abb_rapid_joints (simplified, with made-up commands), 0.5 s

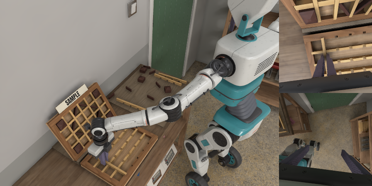R joints -2 116 32 122 -52 99 -137, 297 -326 317, 0 0 -100, 0 -100 0, 128. L joints 116 99 -127 42 -84 79 -38, 174 807 35, 0 0 -100, 32 -95 0, 9. Torso joints 329. Base. Camera -425 1073 1070, 57 -46 -68, -63 -78 0
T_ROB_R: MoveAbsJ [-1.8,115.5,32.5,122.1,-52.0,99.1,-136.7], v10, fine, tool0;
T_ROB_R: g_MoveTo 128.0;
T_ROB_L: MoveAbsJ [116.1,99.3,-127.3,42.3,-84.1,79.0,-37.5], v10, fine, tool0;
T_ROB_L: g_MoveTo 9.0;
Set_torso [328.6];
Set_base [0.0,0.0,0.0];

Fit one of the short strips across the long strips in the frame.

T_ROB_R: MoveAbsJ [-1.9,115.7,32.6,122.1,-51.9,99.0,-136.7], v10, fine, tool0;
T_ROB_L: MoveAbsJ [116.2,98.3,-131.6,41.1,-80.4,76.8,-38.3], v40, fine, tool0;
T_ROB_L: g_MoveTo 0.2;
Set_base [0.0,0.1,0.0];
